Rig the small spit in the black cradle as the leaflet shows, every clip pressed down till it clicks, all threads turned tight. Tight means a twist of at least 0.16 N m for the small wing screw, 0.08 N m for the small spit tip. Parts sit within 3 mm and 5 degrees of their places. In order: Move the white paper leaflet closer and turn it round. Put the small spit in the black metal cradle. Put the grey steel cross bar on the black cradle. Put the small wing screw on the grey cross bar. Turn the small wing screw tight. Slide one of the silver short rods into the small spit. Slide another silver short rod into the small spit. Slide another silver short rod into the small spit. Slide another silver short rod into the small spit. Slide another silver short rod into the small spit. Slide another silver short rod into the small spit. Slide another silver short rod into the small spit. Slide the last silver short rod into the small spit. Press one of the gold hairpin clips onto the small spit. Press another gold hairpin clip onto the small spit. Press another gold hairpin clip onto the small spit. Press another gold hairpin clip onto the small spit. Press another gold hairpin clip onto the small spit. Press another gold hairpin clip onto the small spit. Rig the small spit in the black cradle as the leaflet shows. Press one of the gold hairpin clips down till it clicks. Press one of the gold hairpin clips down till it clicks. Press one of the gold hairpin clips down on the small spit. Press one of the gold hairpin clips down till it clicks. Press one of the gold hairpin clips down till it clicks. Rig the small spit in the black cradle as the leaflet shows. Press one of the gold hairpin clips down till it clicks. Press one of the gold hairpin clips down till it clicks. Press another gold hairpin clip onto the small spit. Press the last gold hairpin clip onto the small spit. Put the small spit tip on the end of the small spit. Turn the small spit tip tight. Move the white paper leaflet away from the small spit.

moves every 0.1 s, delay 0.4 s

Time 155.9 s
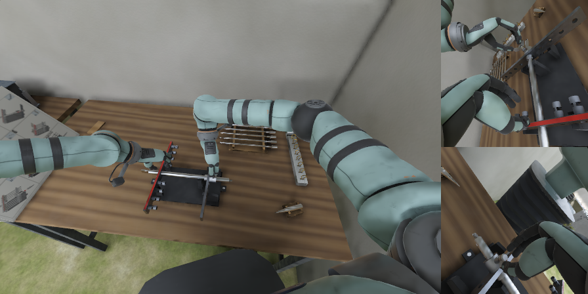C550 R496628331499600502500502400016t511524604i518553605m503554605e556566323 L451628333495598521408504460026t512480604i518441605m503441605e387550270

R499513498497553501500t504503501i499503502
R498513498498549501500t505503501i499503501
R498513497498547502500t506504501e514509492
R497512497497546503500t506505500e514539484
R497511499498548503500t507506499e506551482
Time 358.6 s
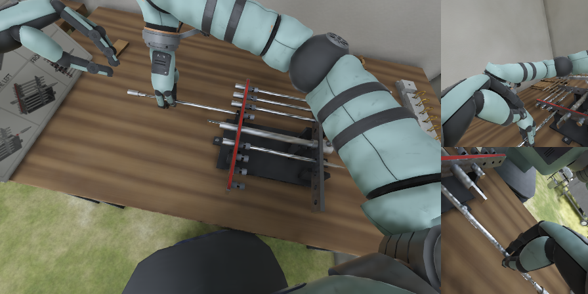C563 R478582320500599516482516403004t512531605i518547606m503547606e546547312 L463545302569572499456541420003t513468605i517453606m503453605e375547234

hold
hold
hold
R502498498t501510497i499493498m501496498
R504498498i499493497
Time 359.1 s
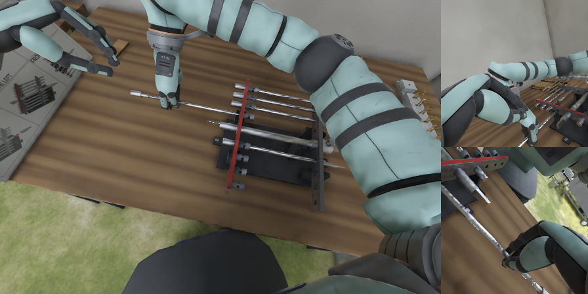C563 R480582320500599517482516403004t512531605i518547606m503547606e549548312 L463545302569572499456541420003t513468605i517453606m503453605e374547234

R508498498t501511496
R511499497
R516499496m500496498
R520498495
R524498495
R526498494
R525498494
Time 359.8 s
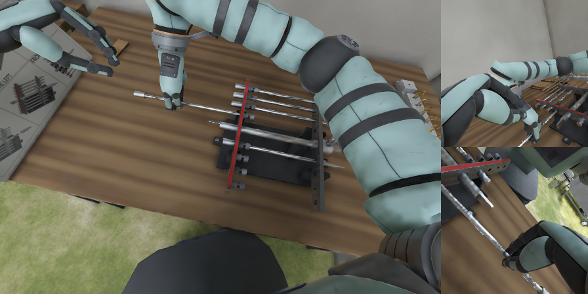C563 R483582319500599517482516403003t512531605i517547606m504547606e552548313 L463545302569572499456541420003t513468605i517453606m503453605e375547234

R521498495
R514499497
R508499498t501508498i500495499m500497499
Rt500503499i500498499m500499499
Rt500499500i500501500m500501500
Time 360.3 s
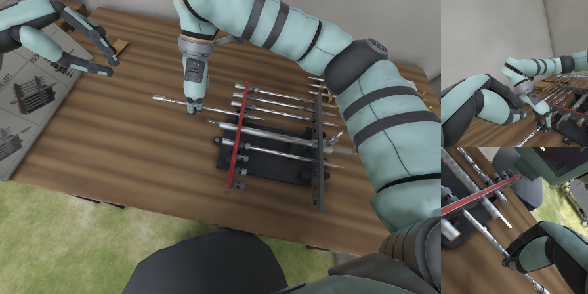C563 R495582316499599517482517403003t512531605i517546606m504547606e565549313 L463545302569572499456541420003t513468605i517453606m503453605e374547234

Rt500499500m500501500
Rt500498500i500502500m500502500
Rt500498500i500503500m500503500
Rt500495500i500506500m500506500
hold
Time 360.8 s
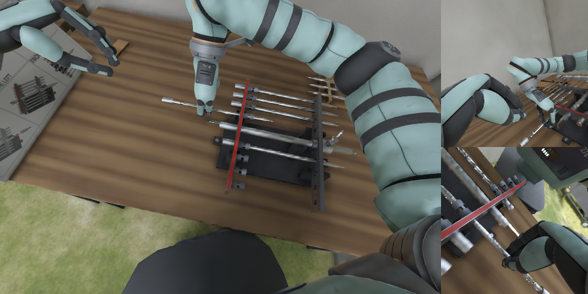C563 R499583316500599517482516403005t512530605i517547606m504548606e569549312 L463545302569572499456541420003t513468605i517453606m503453605e374547234

hold
Rt501499500
Rt501500499
hold
hold
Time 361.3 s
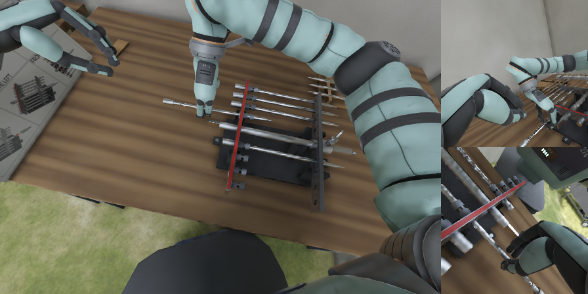C563 R499582316500599517482516403015t512525605i517553606m504553606e569549312 L463545302569573499456541420003t513468605i517453606m503453605e374547234

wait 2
R501496499 L501504503498500501500
R501494499 L501510507495501502500
R501489498500501500500 L501520514491501505500
R503484498499502500500 L501529521487501507500
R510482500499506500500 L501536527484501508500
R518482504498512499500 L501540529482501509500
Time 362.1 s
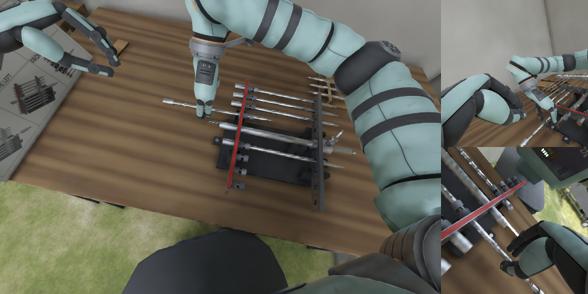C563 R499582316500599517482516403017t513525604i517554606m504554606e569548312 L463546303568573498455540420003t513468605i517453606m503453605e375547235

R529484509497520499500 L501538527483501509500
R538488513496527499500 L501533523486501508500
R544491515495531498500 L501523516490501506500
R547492515495533497500 L501513509494500504500
R547492515495533497500 L501505503
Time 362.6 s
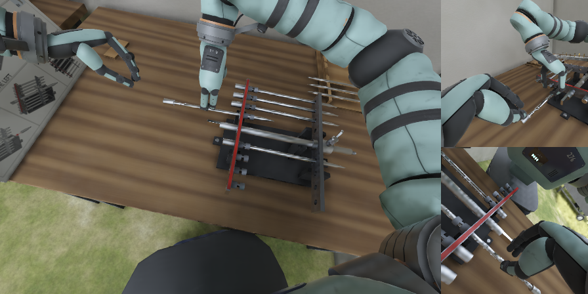C563 R503574316502599515472515405017t513525604i517554606m504554606e573543312 L463564315559577476450512414003t513468605i517453606m503453605e382550249

R547492516495533498500 L500500499500500501500
R547492517495533498500
R546493516495533497500
R542494514495530498500
R536494512496525498500
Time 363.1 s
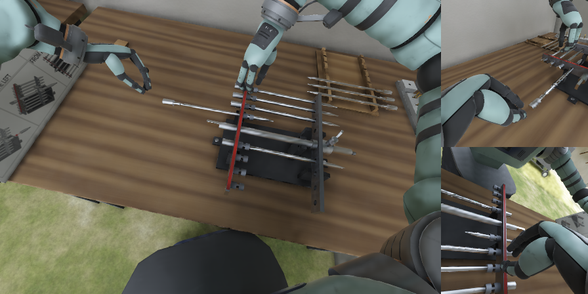C563 R527570324511599502424509436017t513525604i517554606m504554606e598538302 L463576322552576461448492415003t513468605i517453606m503453605e389552258

R525495509497518498500
R515496505499511499500
R506497501
R501498499
R499499499500500499500
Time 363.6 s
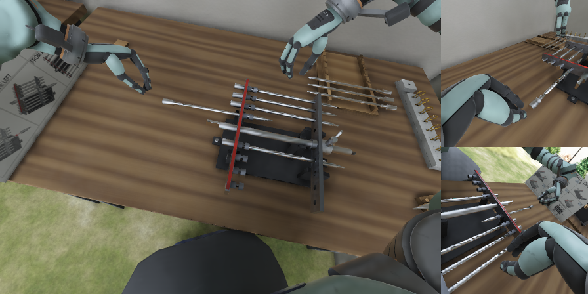C563 R551567333510598486401509488017t513525604i517554606m504554606e614532288 L462576323551577461448492415003t513468605i517453606m503453605e389552258

hold
hold
hold
hold
R499498498
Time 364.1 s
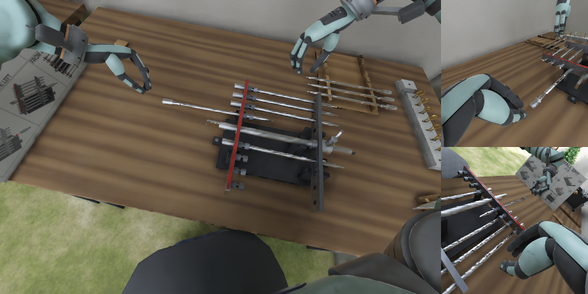C563 R555566335510598483400510498017t513525604i517554606m504554606e615531286 L462576323551577461448492415003t513468605i517453606m503453605e389552258

R498498498
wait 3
L500501499
L499504499
L499508499
L501511499
L503513498
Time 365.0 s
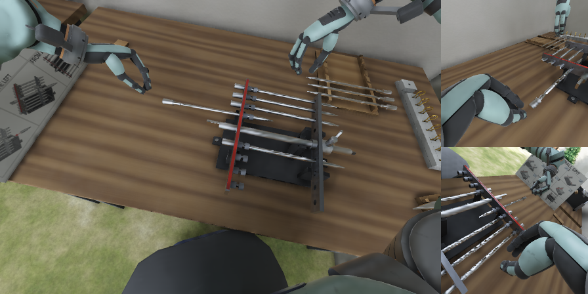C563 R555566334510598483401510498017t513525604i517554606m504554606e615531286 L462576323551577461448492415003t513468605i517453606m503453605e389552258

L505513498
L508509497
L511505496
L514502495
L516500495
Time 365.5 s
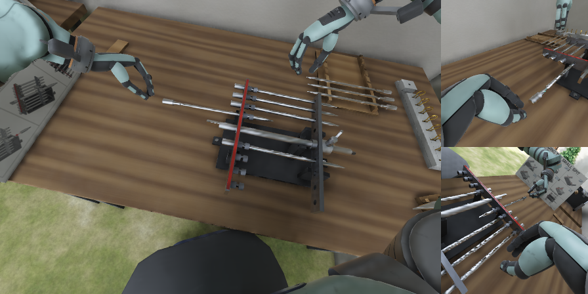C563 R555566335510598483401510498017t513525604i517554606m504554606e615531286 L463582323551577461448492415003t513468605i517453606m503453605e389555258

L517498496
L517498495i501498500
L517498495i501497501
L518498495i501496501
L517499495e508497508
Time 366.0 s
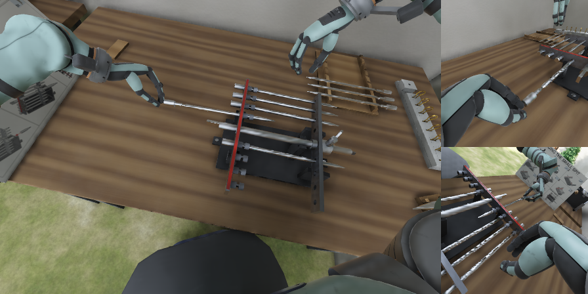C563 R555566334510598483401510498017t513525604i517554606m504554606e615531286 L470585321551577461448492415002t513468605i517455605m503453605e391557259

L517499495i500496501
L517498495
L517498495i501494502
L516498495
L514498496
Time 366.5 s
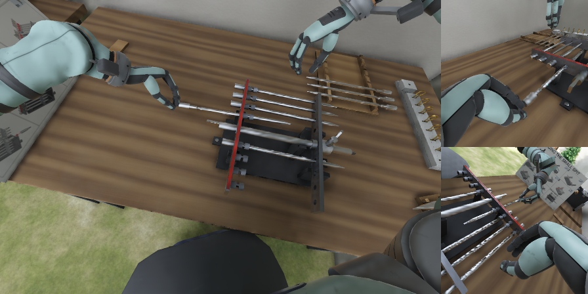C563 R555566335510598483401510498017t513525604i517554606m504554606e615531286 L479585319551577461448492415002t513468605i518456604m503453605e394556262

L510497497i500496501
L507497497
L504498498i500499500
L502498498
Li500501500
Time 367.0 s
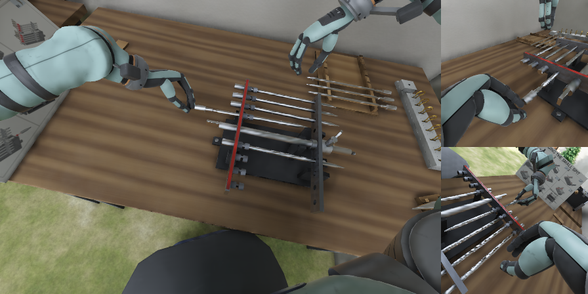C563 R555566335510598483401510498017t513525604i517554606m504554606e615531286 L488585318551577461448492415004t513468605i518452606m503453605e398556266

Li500503500
L498498499
L497498499i500502499
hold
L499498499
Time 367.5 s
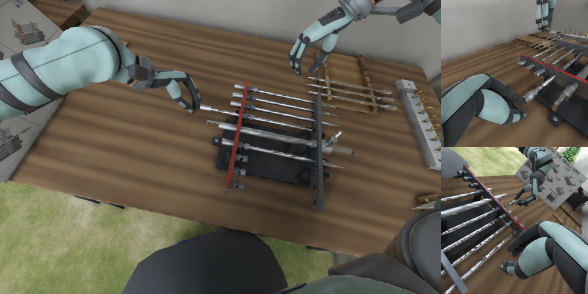C563 R555566335510598483401510498017t513525604i517554606m504554606e615531286 L490584317551577461448492415004t513468605i518450606m503453605e399555267

hold
hold
L501499498
L502498498
L504498498
L506498497
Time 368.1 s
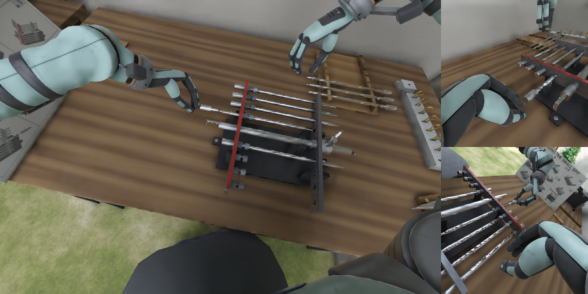C563 R555566335510598483401510498017t513525604i517554606m504554606e615531286 L490584317551577461448492415003t513468605i518453605m503453605e398555266

L508498497
L509499497
L507499497
L505498497
L502498498i499500500
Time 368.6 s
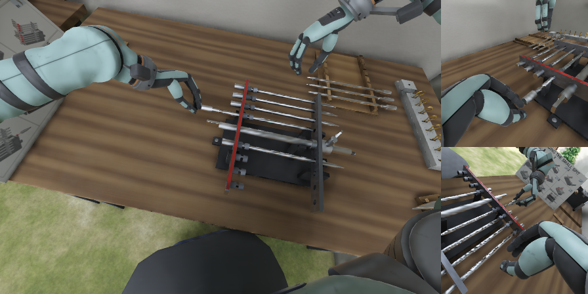C563 R555566335510598483401510498017t513525604i517554606m504554606e615531286 L492584317551577461448492415003t513468605i518453605m503453605e399555267

hold
hold
L501499498
L504498498
L509498497i501500500
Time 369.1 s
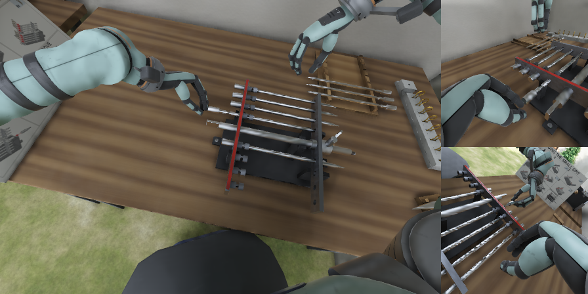C563 R555566335510598483401510498017t513525604i517554606m504554606e615531286 L495584316551577461448492415003t513468605i517453605m503453605e401555269

L515498496
L519498495
L520498494
L517498494
L513498496
L508498497
